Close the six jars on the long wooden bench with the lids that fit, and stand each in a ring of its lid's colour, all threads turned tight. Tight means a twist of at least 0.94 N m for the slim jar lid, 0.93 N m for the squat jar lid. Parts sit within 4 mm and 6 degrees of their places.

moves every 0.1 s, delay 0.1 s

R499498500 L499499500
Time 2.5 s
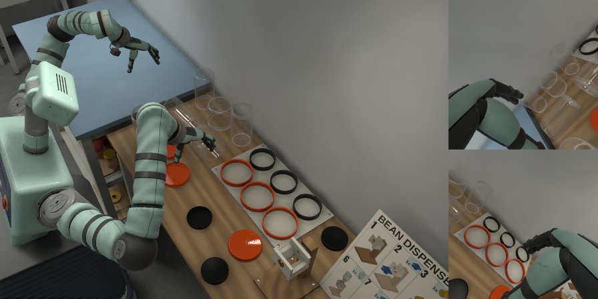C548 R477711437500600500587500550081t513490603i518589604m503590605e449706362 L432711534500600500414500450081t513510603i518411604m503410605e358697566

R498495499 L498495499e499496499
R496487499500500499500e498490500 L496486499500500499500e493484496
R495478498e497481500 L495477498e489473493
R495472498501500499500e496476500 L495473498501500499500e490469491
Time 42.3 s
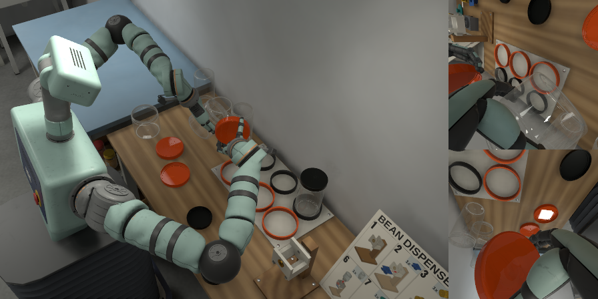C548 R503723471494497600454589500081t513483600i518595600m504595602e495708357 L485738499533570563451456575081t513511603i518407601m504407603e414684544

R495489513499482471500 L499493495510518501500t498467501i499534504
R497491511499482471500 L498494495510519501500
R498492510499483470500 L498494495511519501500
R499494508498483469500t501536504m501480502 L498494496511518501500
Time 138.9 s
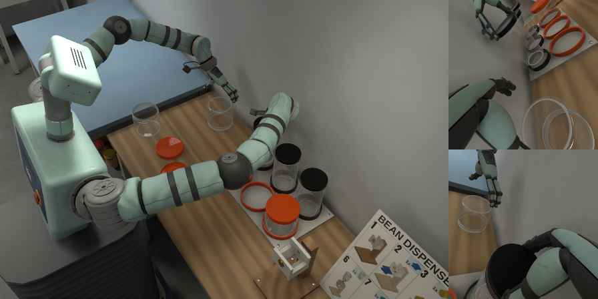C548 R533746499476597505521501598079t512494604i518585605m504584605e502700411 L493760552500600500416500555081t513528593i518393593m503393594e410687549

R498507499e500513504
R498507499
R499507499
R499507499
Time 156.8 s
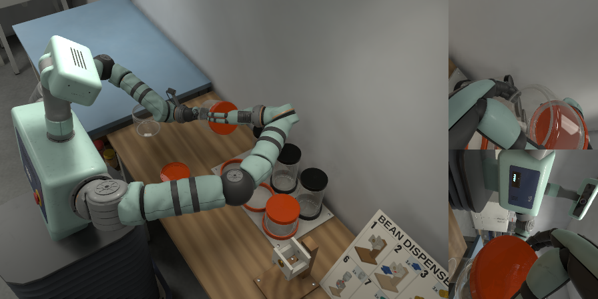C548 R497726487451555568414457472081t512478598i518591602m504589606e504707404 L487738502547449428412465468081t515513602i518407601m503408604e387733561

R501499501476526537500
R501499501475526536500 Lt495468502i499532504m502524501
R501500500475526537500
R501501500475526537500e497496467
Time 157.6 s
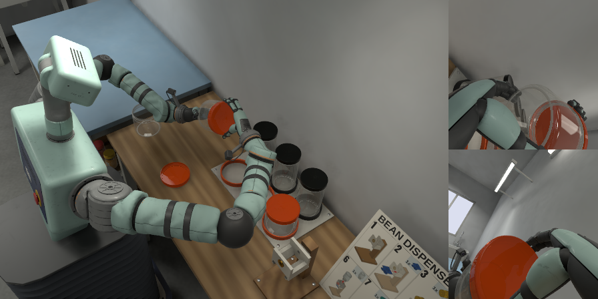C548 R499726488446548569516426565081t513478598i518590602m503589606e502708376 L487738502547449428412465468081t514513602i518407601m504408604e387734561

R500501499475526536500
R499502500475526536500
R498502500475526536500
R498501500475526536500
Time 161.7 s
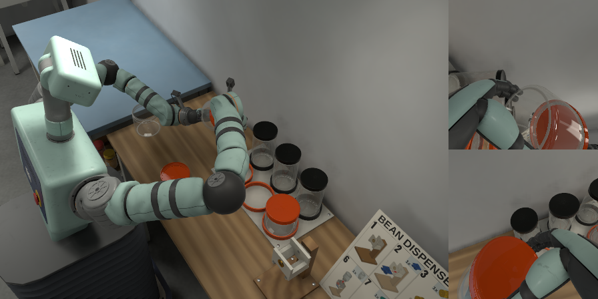C548 R502722485459560568580560496081t515479599i516590602m502589606e497680380 L491734500540436434408467477081t507513601i521408601m506407604e391737559

R514457500472508486500t501529506i499474503 L529475481473505484500e546521461
R514456501470509484500 L530473479472505483500t497467503i497531504m500524501e549517453
R513458503470508484500 L529472478472505484500t499468503e548513447
R512463504473508485500t501529506 L527473479473504485500e544507445
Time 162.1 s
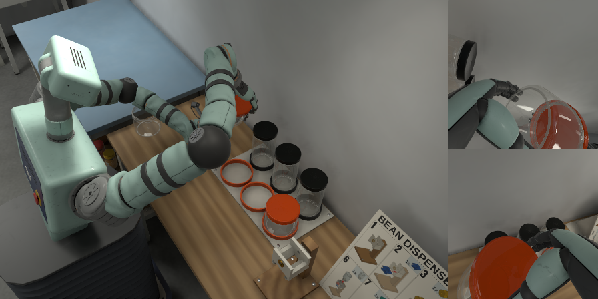C548 R509705485481590540589533468081t514479599i517590602m502589606e489663397 L504724493516408465401484497081t507514601i520408601m505407605e409746543

R510469503477507487500 L522476482477504488500t500468503i497531504e536501448
R508477502482505490500t499529506 L517480485482503491500t500468503e527497456
R503487502490503494500t501542504i500471503m501476496 L509486492490501495500
R499497501496502497500t500552498i501469497m501476494 Lt502467504m500520500
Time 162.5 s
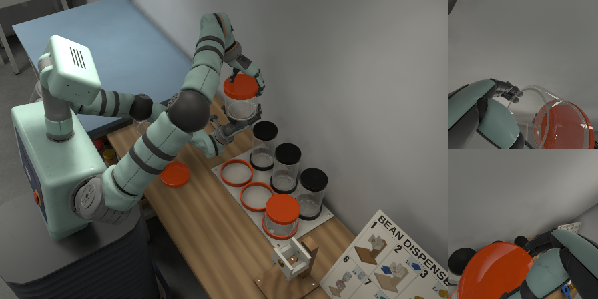C548 R515693485498599512589507455071t515492604i516577605m503575607e478655416 L512716487497400494400503506081t508516600i520410602m505410605e424747522

R497501501t500550496i500470495m501478494
Rt500544494m501482495 Lt504467505i497528503
Rt499537494i499477495 Lt506456503i498523503m499515500
R497503500t498515499i499493498m500500498
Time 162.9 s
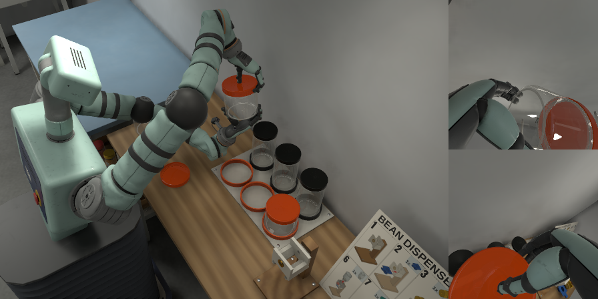C548 R515692485498599512588507454039t518514607i518567606m504565605e476654418 L512716487494400495400506506081t508517600i519410602m504410606e426747519

R497503500t495481498i500521496m500525496 L502492500500499505500
Rt497459488i500534490m500536492 L502493500
Rt493451484i500537485m500537489
Rt494458476i500524488m500522491 Li498527505m500519501
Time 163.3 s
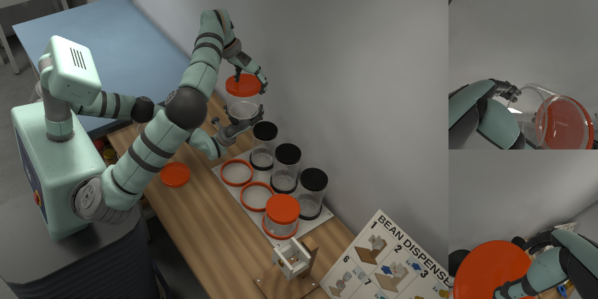C548 R514692485499599511588506454081t518493604i518592601m504593600e476654418 L512715487496400495400504505081t512512602i519406601m504406604e426747519

Rt493475479i500510494
Rt498494494i500502499 Lt500462501i499529505m501521501
Rt498501500 L499498500500500501500
R498499501497500500500t503502501
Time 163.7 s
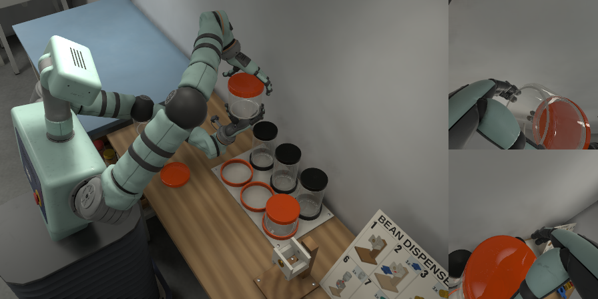C548 R514693485500599510589505454081t512468590i518608592m504608593e476654418 L513715487498400495400501505081t513511603i519405600m503406604e426747520

R497501503495500500500t499502502 Lt499463501
R497502504494500500500t501501501
R497503504494500500500
R498503504494500500500 Lt498464501i498530505
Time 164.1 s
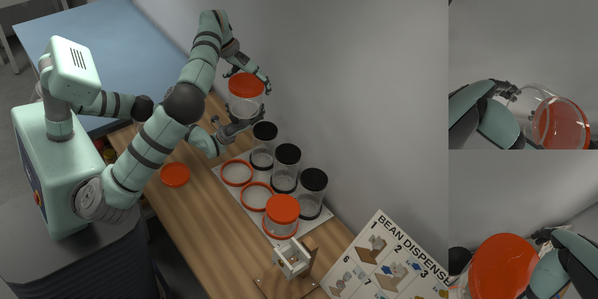C548 R514694486499600503589502453081t512471592i518608592m504608593e475655422 L513715487499400495400501505081t512511603i519405600m504406604e426747520

R498502503494500500500
R497502503495500500500
R497502503495500500500
R498501501
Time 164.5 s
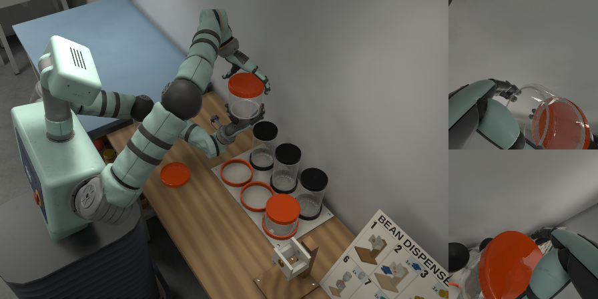C548 R513696488499600494588498453081t513471592i518608592m504608593e473657428 L513715487499400495400501505081t511511603i519405600m504406604e426747520

hold
Lt499464501m501523502
hold
Rt500503502i500495503m500497502
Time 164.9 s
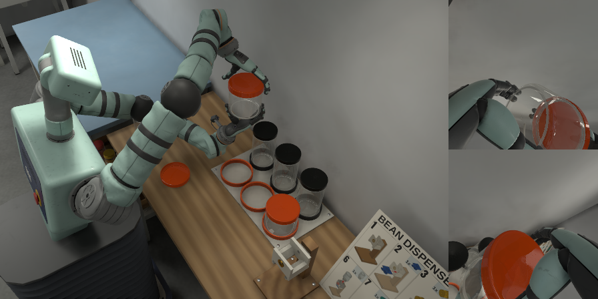C548 R513696488499600492589497454081t513471592i518608592m504608593e472657430 L513715487499400495400501505081t511511603i519405600m504406604e426747520

Rt500505504i500493505m500495504
Rt500504503m500495504
Rt500499499i500495504m500495504
Ri500500499m500495504 Lt499465501
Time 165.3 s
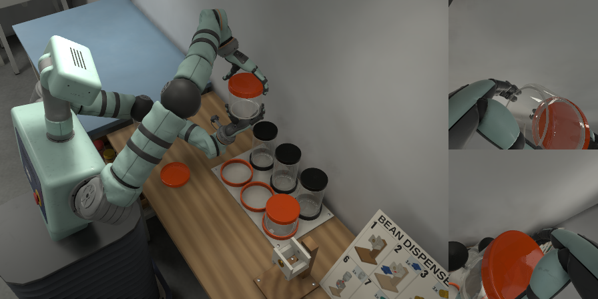C548 R513696488499600492589497454081t513473594i518603596m504603597e472657430 L513715487499400495400501505081t510511603i519405600m504406604e426747520

Rt500498498m500495504
Ri500501499m500494503
Rm500494503
Rt500505503i500498501m500496501
Rt500518510i499488505m500491502
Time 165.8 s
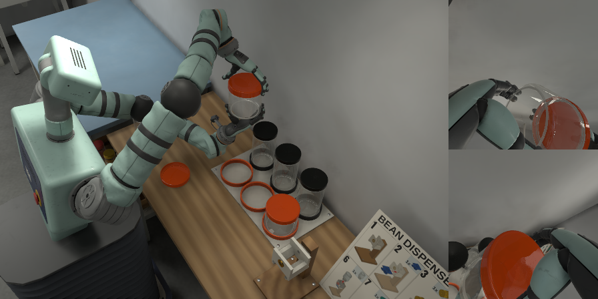C548 R513696488499600492589497454081t513471591i518603595m504598601e472657429 L513715487499400495400501505081t510511603i519405600m504406604e426747520

Rt501531513i499479507m500485502
Rt502535512i499477506m500483502 Lt500466502i498531505
Rt502534510i500477506m500482502
Rt502535509i500476506m500480503
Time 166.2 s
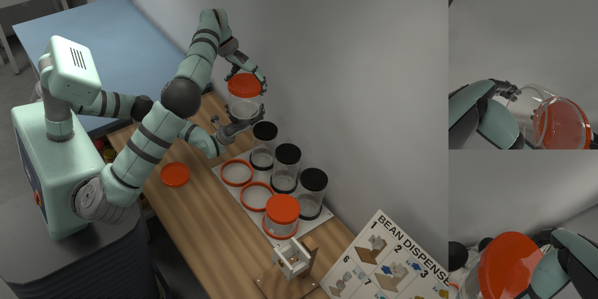C548 R513696488499600492589497454081t513480597i517597598m504595602e472657429 L513715487498400495400501505081t509511602i519406601m504406604e426747520

Rt501534508
hold
Lt502465502
Lt500473504i498522505m500517502
Rt499533507m500480502 Lt500491502i499507502m500506501
Lt499500500i500499500m500499500
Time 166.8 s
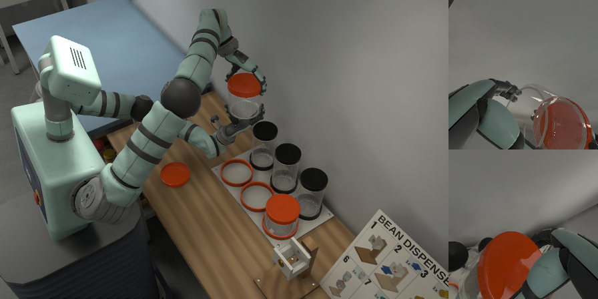C548 R513696488499600492589497454081t514481599i518596598m504594603e472657429 L513715487499400495400501505081t509513602i519406601m504406604e426747520

Lt499500500i500499499m500499499
Lt500501500i500499499m500499499
Li500499499m500499498
Rt499532507i500476506 Lt501501500i500495497m500496497
Lt503507495i499487490m500490492
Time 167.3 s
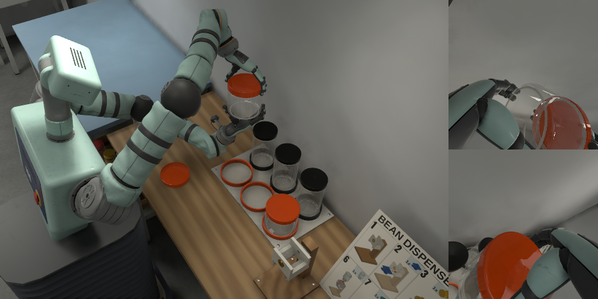C548 R513696488499600492589497454081t514481599i518596598m504594603e472657429 L513715487499400495400501505081t508518600i519402598m504403602e426747520

Lt505513489m500487489
Lt502513488i499493494m500492493
L498500500t501505495m500499499
Rt499531507m500480502 L498508500t500499500
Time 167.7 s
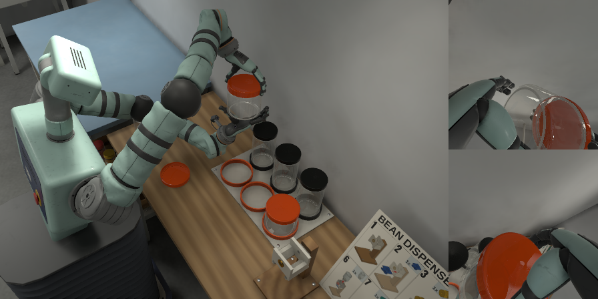C548 R513696488499600492589497454081t513481599i518596599m504594603e472657429 L513715487499400495400501505081t512530590i518390589m504391592e426747520

L499515501501499499500t501498502i500501501
L501517504510494496500i500502503
R499497500 L501515509519487493500i500504503
R499494500500499500500 L496506515524483492500t500499501
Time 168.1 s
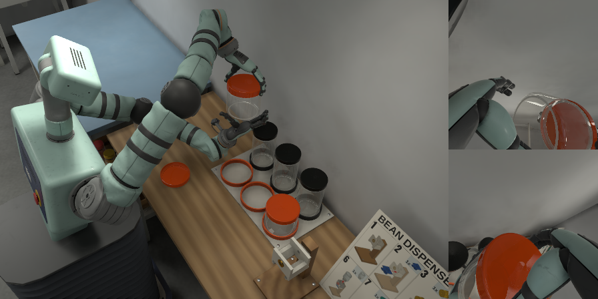C548 R513696488499600492589497454081t513479598i518595600m504593603e472657429 L513722488495401484400505498081t513528592i518391591m504393594e426748518

R499493499 L490498520526482491500i500502501
R499499496501497500500 L482493525527481490500
R501507492502494500500 L477491528528481490500
R503517488502494501500 L473490531528482490500
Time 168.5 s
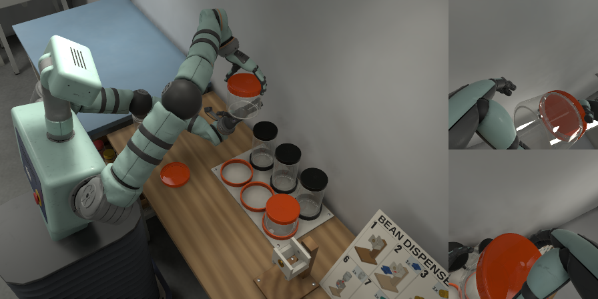C548 R514696487499600493590498457081t512479598i518594600m504593603e473657428 L508722497493417445406524476081t513527593i518394593m504393594e423746527

R504524485501495501500 L469489533528482489500
R505527483501496500500t501531508 L466488535528482489500
R505527484501497500500 L464488536528483489500e462477542
R505527484501497501500 L462489535528484489500e461474537
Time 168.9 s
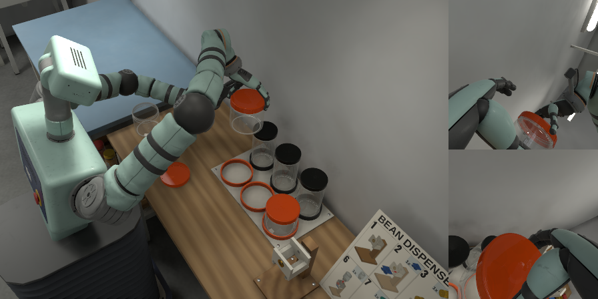C548 R516707481499600495593499464081t513479598i518594600m504593603e480658418 L495719511503448415420550467081t513527593i518394593m504393594e409740547

R505527484501496501500 L463490534528484489500
R505527484501496500500 L464491533529484489500
R505528483501497500500 L464491532530485489500
R505528484501497500500 L463491532530486489500
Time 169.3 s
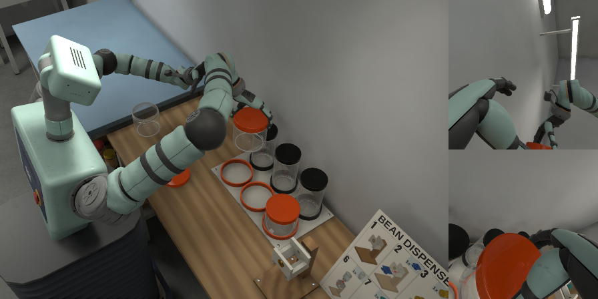C548 R519720474499600497595500469081t513479598i518594600m504592603e487663410 L480717525521487403437574476081t513527593i518394593m504393594e389728562

R505527484501497500500 L463492533530487489500
R505527484501497500500t500530508i498479504 L463493533530488490500
R505528483501497500500 L463493532531488490500
R505528483501496500500 L463493531531488490500
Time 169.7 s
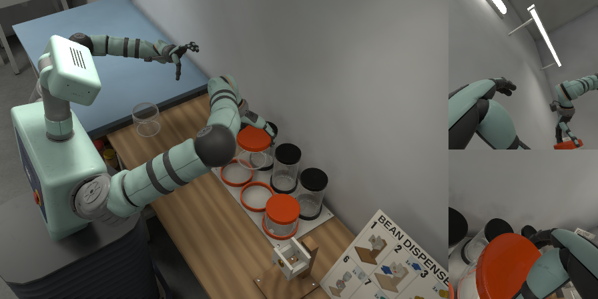C548 R521733468499600498596500474081t513479598i518594600m504592603e492669403 L465716541542526413452588503081t513527593i518394593m504393594e369715568

R505527484501496500500 L465493530531489491500
R505527484501496500500 L468494526532490492500
R505528484501496500500 L471495523533491492500
R505529486501496500500 L475495518533492493500
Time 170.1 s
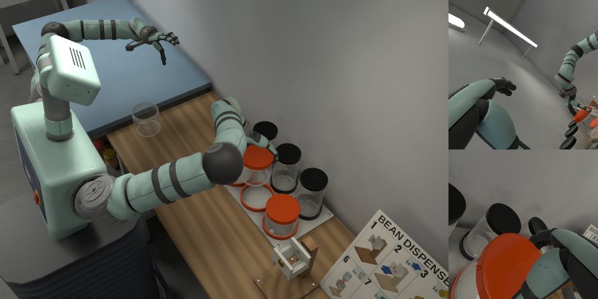C548 R524746461500600499598500480081t513479598i517594600m503592603e496676396 L451715555560555442461584538081t513527593i518394593m504393594e351703566

R504528488502495500500 L479495513532493494500
R502526492502495500500t499529508m500481502 L486496507530494495500
R501523496 L492496501526495497500
R500517499 L495497499518497498500
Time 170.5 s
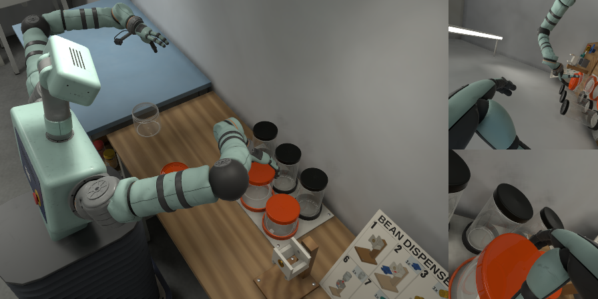C548 R525759457499600501599501486081t513479598i517594600m503592604e499683391 L443714561570568479461561569081t513527593i518394593m504393594e339694561

R499509500 L497498499511499499500
R499503499 L498498499505499500500
hold
Rt498529507i501479504 L500498498500500500500
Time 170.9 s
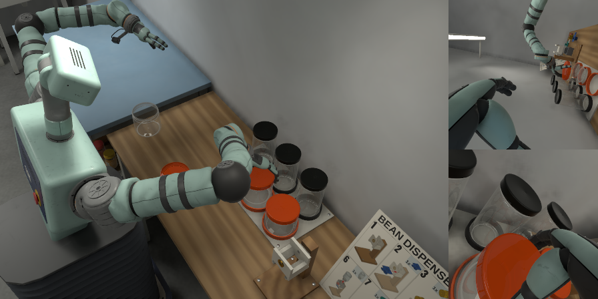C548 R525763458499600501599501486081t513479598i517594600m503592604e500686392 L442714562571570491460551576081t513527593i518394593m504393594e336691559

L500498498
hold
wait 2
L500499497
Rt497527507m501480501
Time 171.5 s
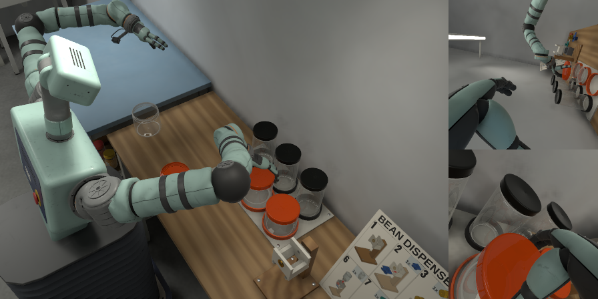C548 R525763458499600501599501486081t513479598i518594600m503592604e500686392 L442714562571570491460551576081t513527593i518394593m504393594e336691559

hold
hold
hold
R501503499501499499500 L499498499
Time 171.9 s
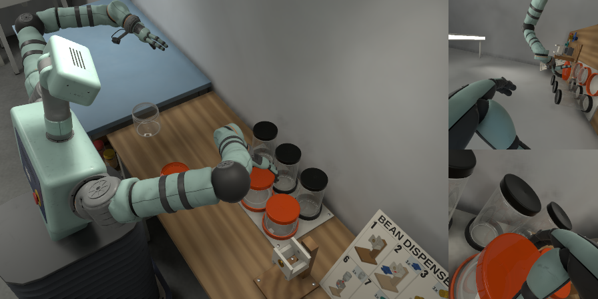C548 R525763457499600501599501486081t512479598i518594600m504592604e500686392 L443714561571570491460551576081t513527593i518394593m504393594e336691559

R502506499501499497500
R502507499
R501508499
R500508499
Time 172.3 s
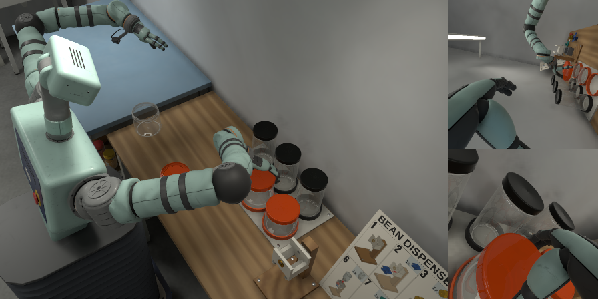C548 R526766458502600502599498487081t512479598i518594600m504592604e501688393 L442714562571570491460551576081t513527593i518394593m504393594e336691559

R499508499t500527507i499479504m499479501
R499507498
R499505498
R499502499
